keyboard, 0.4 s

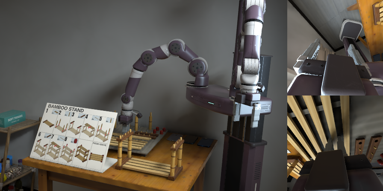R -78 639 2014, -1 100 -2, 31 2 95, 17. L 431 363 1395, 0 100 -1, -45 1 89, 94. Base. Camera 695, 1 19 98, 100 -5 0

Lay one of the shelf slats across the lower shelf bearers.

R> d10 r54 s24 x17
